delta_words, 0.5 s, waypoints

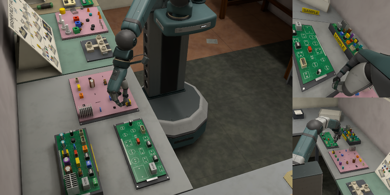R -95 815 878, 20 98 -4, -63 10 -77, 3, tips 15 34 124, 16 59 125, 7 44 63. Base. Camera 909, 0 67 74, 100 0 0

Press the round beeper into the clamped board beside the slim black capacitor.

R right 34 down 6 near 76 tipnear 1 cw 2 tipright 4 close 3t501511497i502489496m500500500 B500500500
